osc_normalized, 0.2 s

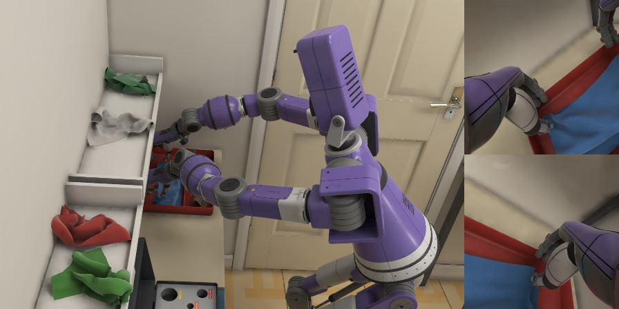R 709 -318 55, 5 -5 -100, 100 1 5, 28, tips 15 25 124, 24 69 126, 7 69 125, -10 40 66. L 662 -123 55, 4 -10 -99, -100 0 -4, 33, tips 15 -23 125, 24 -71 125, 6 -71 126, -10 -40 66. Base. Camera 242 1267 1305, 10 -80 -59, -98 -19 9

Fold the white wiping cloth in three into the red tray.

[-0.028, -0.001, 0.067, 0.026, -0.022, 0.004, 0.41, 0.000, 0.000, 0.000, 0.000, 0.000, 0.000, 0.000, 0.000, 0.000, 0.000, 0.000, 0.000, -0.022, 0.010, 0.067, 0.016, -0.034, 0.001, 0.30, 0.000, 0.000, 0.000, 0.000, 0.000, 0.000, 0.000, 0.000, 0.000, 0.000, 0.000, 0.000, 0.000, 0.000, 0.000]
